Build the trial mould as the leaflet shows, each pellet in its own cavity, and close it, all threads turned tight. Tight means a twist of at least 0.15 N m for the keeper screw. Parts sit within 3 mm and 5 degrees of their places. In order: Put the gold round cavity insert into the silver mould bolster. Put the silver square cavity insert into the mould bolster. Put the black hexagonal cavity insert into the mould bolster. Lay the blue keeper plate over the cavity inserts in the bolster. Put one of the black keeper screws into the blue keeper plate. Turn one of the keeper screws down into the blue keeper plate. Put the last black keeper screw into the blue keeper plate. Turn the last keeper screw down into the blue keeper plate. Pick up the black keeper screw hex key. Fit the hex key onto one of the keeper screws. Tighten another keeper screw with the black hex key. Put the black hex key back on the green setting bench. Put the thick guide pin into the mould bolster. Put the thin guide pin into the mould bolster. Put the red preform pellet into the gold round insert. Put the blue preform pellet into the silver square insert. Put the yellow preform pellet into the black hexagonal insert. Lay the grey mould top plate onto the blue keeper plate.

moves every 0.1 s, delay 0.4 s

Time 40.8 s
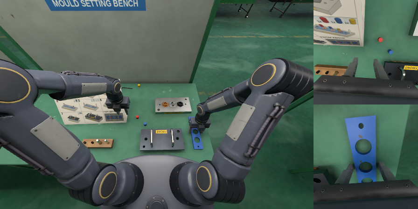C555 R564682323500599485600500500068e579552305 L451648340500600500600500499042e428538285 E500554

R500499499500500500490
R500499499500500500490
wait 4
R498489501500504500500
R495478505500509500500
R488468516501518500500
R481462526501526500500
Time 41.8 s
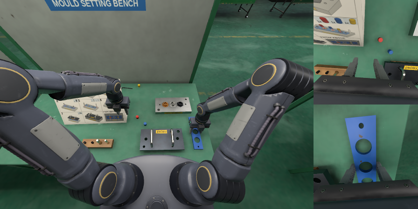C555 R564682323500599485600500500054e579552305 L451648340500600500600500499042e428538285 E500554

R475461537500533499500e491491493
R471464543500537499500e487496501
R469471546501538500500
R468478549501539500500
R466490552500541500500
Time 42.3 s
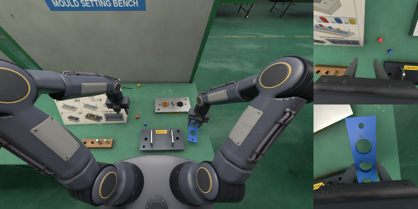C555 R558669331495599486595500468054e577547299 L451648340500600500600500499042e428538285 E500554

R466501554501541500500
R467510552501539500500
R472516544501535500500
R481518530501526500500
R490516516501517500500
